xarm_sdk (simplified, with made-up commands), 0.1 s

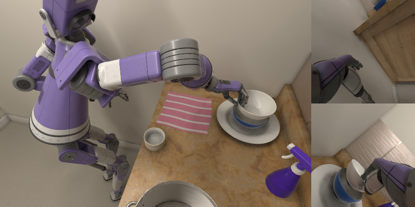R 577 -402 1039, 30 -50 -82, 74 -41 52, 0, tips 14 39 123, 21 52 125, 2 53 125, -12 58 120. L 198 134 768, 22 -4 -98, -95 20 -22, 96, tips 15 12 123, 21 -106 124, 4 -106 125, -13 -107 122. Camera 26 -707 1591, 32 62 -72, 87 -49 -3
right.set_servo_cartesian([577.4, -401.7, 1038.6, 147.2, 14.2, 52.0])
right.set_gripper_position(0)
right.move_thumb(14.1, 39.2, 123.1)
right.move_index(21.4, 51.6, 124.9)
right.move_middle(2.5, 52.7, 125.3)
right.move_ring(-12.1, 58.0, 120.5)
left.set_servo_cartesian([198.4, 134.4, 768.4, -167.3, 0.2, -102.0])
left.set_gripper_position(850)
left.move_thumb(15.3, 12.0, 123.1)
left.move_index(21.1, -105.9, 124.2)
left.move_middle(4.1, -106.3, 125.3)
left.move_ring(-12.6, -106.7, 121.6)

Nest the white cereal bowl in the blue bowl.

right.set_servo_cartesian([578.1, -400.1, 1018.7, 147.6, 15.3, 52.0])
right.move_thumb(20.2, 75.3, 102.0)
right.move_index(18.5, 28.1, 111.9)
right.move_middle(4.9, 40.0, 117.7)
right.move_ring(-11.9, 57.3, 120.3)
left.set_servo_cartesian([198.4, 134.4, 768.5, -167.3, 0.2, -102.0])
